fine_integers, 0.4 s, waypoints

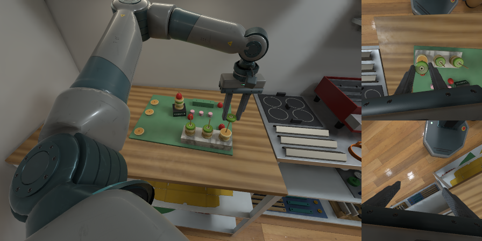R 463 -242 238, 0 0 -100, 0 100 0, 128. L 550 251 175, 0 0 -100, -73 69 0, 41. Base. Head 47 44. Camera 111 60 579, 49 53 -70, 73 -68 0
46292,-24155,23822,0,-31396,6,12800,54977,25070,17540,12422,-28833,-43,4077,0,0,0,8202,7679

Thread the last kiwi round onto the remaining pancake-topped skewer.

46291,-24169,23820,-1,-31405,4,12800,55000,25126,15493,12415,-28829,-22,3877,2,-5,-2,8188,7679
